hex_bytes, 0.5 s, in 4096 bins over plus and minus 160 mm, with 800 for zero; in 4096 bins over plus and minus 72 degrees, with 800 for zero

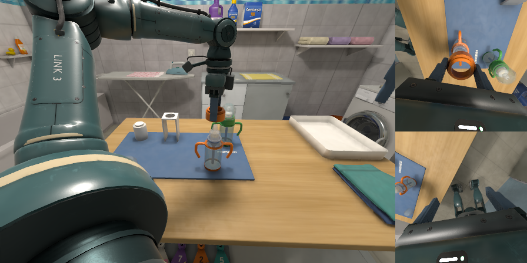R 293 64 163, 0 100 0, 66 0 -75, 110. L 55 200 452, 0 100 0, 25 0 97, 60. Base. Head 49 31. Camera 432, 0 51 86, 100 0 0

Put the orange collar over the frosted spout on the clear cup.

8008008008008008000007EB7E589F7F680581A830800800800800800
